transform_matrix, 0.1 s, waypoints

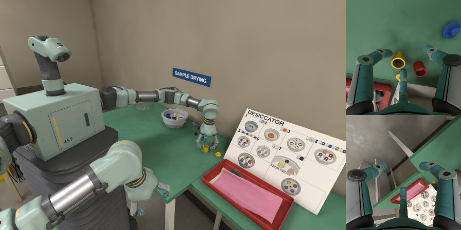R 489 -30 136, -1 39 -92, 0 92 39, 80, tips 0 -48 147, 41 24 147, -42 24 147. L 517 477 31, 0 0 -100, -42 91 0, 69, tips 0 56 147, 31 -18 147, -30 -18 147. Base. Camera 725 -332 616, -42 79 -44, 87 48 3
right matrix: -1.000 -0.005 -0.007 0.489 -0.007 0.920 0.393 -0.030 0.004 0.393 -0.920 0.136; gripper: 0.080; thumb: 0.000 -0.048 0.147; index: 0.041 0.024 0.147; middle: -0.042 0.024 0.147
left matrix: -0.907 -0.421 -0.002 0.517 -0.421 0.907 0.002 0.477 0.001 0.002 -1.000 0.031; gripper: 0.069; thumb: 0.000 0.056 0.147; index: 0.031 -0.018 0.147; middle: -0.030 -0.018 0.147
base: 0.000 0.000 0.000

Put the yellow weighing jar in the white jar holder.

right matrix: -1.000 -0.005 -0.007 0.489 -0.007 0.919 0.393 -0.030 0.005 0.393 -0.919 0.136; gripper: 0.081; thumb: 0.000 -0.049 0.147; index: 0.042 0.024 0.147
left matrix: -0.913 -0.408 0.002 0.517 -0.408 0.913 -0.002 0.477 -0.001 -0.003 -1.000 0.031; gripper: 0.064; index: 0.028 -0.016 0.147; middle: -0.027 -0.016 0.147
base: 0.000 0.000 -0.001
